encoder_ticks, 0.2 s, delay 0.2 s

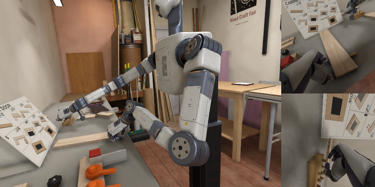R joints 58 41 -78 59 3 -39 21, 748 -450 49, 34 -75 -57, 91 41 0, 7, tips 17 31 106, 18 62 108, 6 44 74, -10 41 66, -21 39 59. L joints 22 21 -67 117 0 -76 77, 397 -58 15, -2 -34 -94, -100 6 0, 19, tips 15 -23 124, 15 -70 125, 6 -44 74, -10 -40 66, -22 -39 59. Torso joints 784. Base. Camera 428 682 386, -24 -95 -18, -96 26 -8
2711,2515,1161,2725,2082,1606,2286,7,17,31,106,18,62,108,6,44,74,-10,41,66,-21,39,59,2302,2283,1284,3380,2048,1188,2924,19,15,-23,124,15,-70,125,6,-44,74,-10,-40,66,-22,-39,59,784,0,0,2048

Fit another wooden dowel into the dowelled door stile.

2699,2502,1165,2701,2062,1620,2301,6,17,32,106,18,62,108,6,44,75,-10,41,65,-21,39,59,2302,2283,1284,3379,2048,1189,2924,19,15,-23,125,15,-71,125,6,-44,75,-10,-40,67,-22,-39,59,784,0,0,2048
